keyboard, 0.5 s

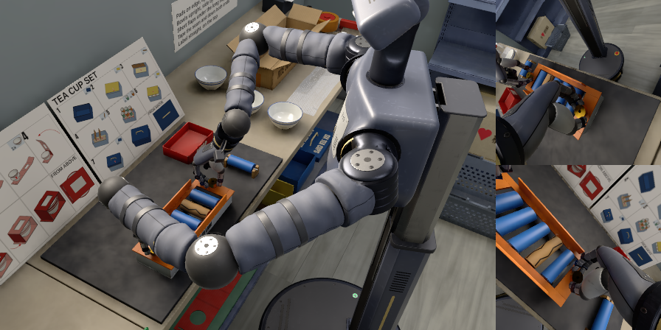R -68 972 982, 20 98 -5, -94 21 26, 20, tips 16 28 124, 24 63 125, 6 64 125, -9 40 60, -21 39 54. L -196 973 745, -18 98 -11, -85 -21 -49, 20, tips 14 -29 124, 24 -65 125, 6 -63 125, -10 -40 60, -20 -39 54. Base. Camera 1055, 2 68 74, 100 -3 0

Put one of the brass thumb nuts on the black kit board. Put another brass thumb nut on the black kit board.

R> d1 f1 s1 q57 x15 middle 0 1 0 ring 0 0 -1 little -1 1 -2 L> a1 q57 x15 ring 0 -1 -1 little -1 -1 -2
